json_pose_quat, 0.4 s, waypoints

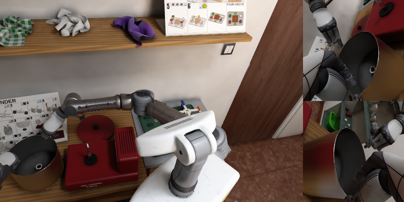R 773 116 1008, 51 22 -83, -38 92 1, 9, tips 16 33 134, 17 68 135, 7 47 80, -11 43 72. L 687 328 1009, 32 13 -94, -39 92 0, 9, tips 16 -33 134, 16 -68 135, 7 -47 81, -11 -43 72. Base. Camera -50 270 1915, 49 -55 -67, -69 -72 7
{"right": {"position": [0.773, 0.116, 1.008], "rotation": [0.286, -0.187, 0.938, 0.060], "gripper": 0.009, "thumb": [0.016, 0.033, 0.134], "index": [0.017, 0.068, 0.135], "middle": [0.007, 0.047, 0.080], "ring": [-0.011, 0.043, 0.072]}, "left": {"position": [0.687, 0.328, 1.009], "rotation": [0.170, -0.193, 0.966, 0.035], "gripper": 0.009, "thumb": [0.016, -0.033, 0.134], "index": [0.016, -0.068, 0.135], "middle": [0.007, -0.047, 0.081], "ring": [-0.011, -0.043, 0.072]}, "base": [0.000, 0.000, 0.000]}

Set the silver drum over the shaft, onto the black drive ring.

{"right": {"position": [0.772, 0.116, 0.979], "gripper": 0.007, "index": [0.017, 0.066, 0.135], "middle": [0.007, 0.048, 0.080]}, "left": {"position": [0.687, 0.328, 0.980], "gripper": 0.007, "thumb": [0.016, -0.035, 0.134], "index": [0.016, -0.067, 0.135]}}
